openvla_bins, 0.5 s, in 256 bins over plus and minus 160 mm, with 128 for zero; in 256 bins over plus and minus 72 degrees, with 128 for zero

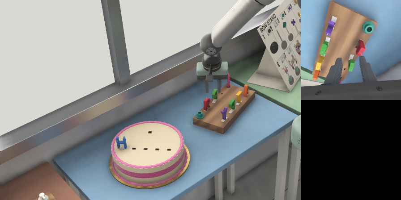R 237 -42 1731, 13 67 73, -99 1 16, 34. Camera 1882, -10 -82 -56

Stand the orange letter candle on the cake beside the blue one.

208 102 173 129 153 146 79
